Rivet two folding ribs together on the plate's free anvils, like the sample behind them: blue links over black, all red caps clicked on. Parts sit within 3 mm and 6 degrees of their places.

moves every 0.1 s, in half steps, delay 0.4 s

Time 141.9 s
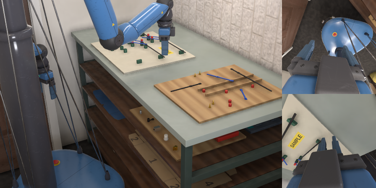C528 R526674662500600501480501402022e467634610 L375728677500600500579500439094e336623625

R559500376498544499500
R558500378498544499500
R554500383498542499500
R552502391498538499500
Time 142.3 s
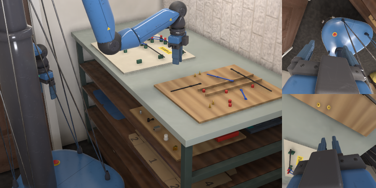C528 R539674635500600501448501415022e468635603 L375728677500600500579500439094e336623625

R547506406498534499500
R538510420498528499500
R529514438498522499500
R524516455498516499500
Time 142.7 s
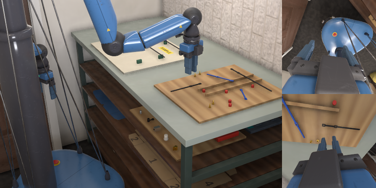C528 R550674609500600501423500436022e474634599 L375728677500600500579500439094e336623625

R513514473500510500500
R506508487
R504504495
R503500499498500499500
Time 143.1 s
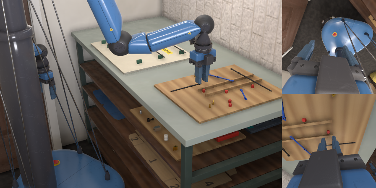C528 R558677593500600500412500453022e479632595 L375728676500600500579500439094e336623625

hold
hold
R499512502
R499524502
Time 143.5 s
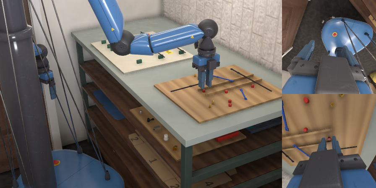C528 R559679590500600500411500455022e480632595 L375728677500600500579500439094e336623625

R500524500
R500518500
R500514500
R500508500
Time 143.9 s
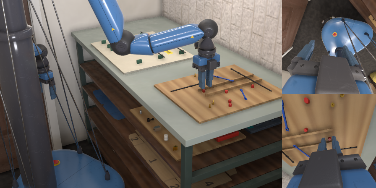C528 R559680590500600500411500455022e480632595 L375728677500600500579500439094e336623625

hold
R500500500
R500500500500500500478
hold
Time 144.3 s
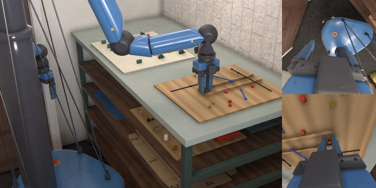C528 R559684590500600500411500455022e480632595 L375728677500600500579500439094e336623625

hold
hold
hold
hold
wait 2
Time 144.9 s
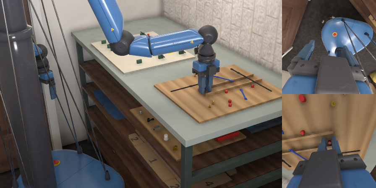C528 R559684590500600500411500455011e480632595 L375728677500600500579500439094e336623625

R500488500
R500474500
R498464506500498500500
R493462515500494500500
R486466529500488500500
R478474547500482500500
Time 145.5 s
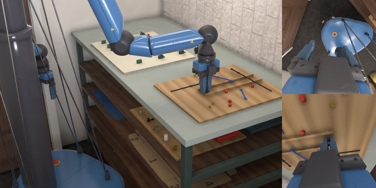C528 R559683590500600500411500455010e480632595 L375728677500600500579500439094e336623625

R471486568500474500500
R463496585502468501500
R455500601502462501500
R451502612500458500500
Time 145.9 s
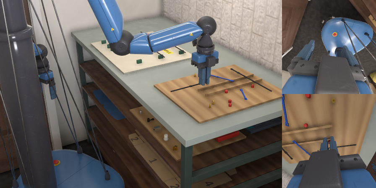C528 R557675595500600500414500449010e478633597 L375728676500600500579500439094e336623625

R450500616500456500500
R451500614501456503500
R451500614501454503500
R451500614502456501500
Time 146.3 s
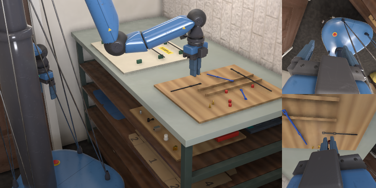C528 R548674615501600500430500429010e471634601 L375728677500600500579500439094e336623625

R450500616502456501500
R450500616502456501500
R450500616502456501500
R450500616502456501500
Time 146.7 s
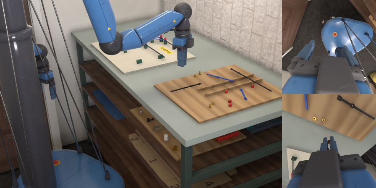C528 R537674640500600499458499409010e468635606 L375728677500600500579500439094e336623625

R450500616502454501500
R451500619500454500500
R451498619500456500500
R450498616502456501500
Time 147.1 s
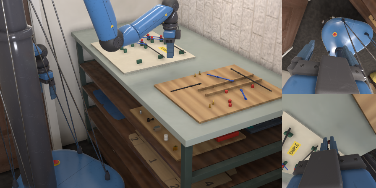C528 R526674665500600500490500400010e469633615 L375728677500600500579500439094e336623625

R453500609502458501500
R457500602502462501500
R464498589502466501500
R469498574502472501500
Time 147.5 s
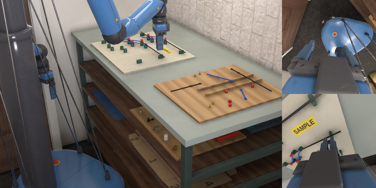C528 R515674691500600499524499403010e470629628 L375728677500600500579500439094e336623625

R477498556502478501500
R484498541500484500500
R489498526500490500500
R494498513
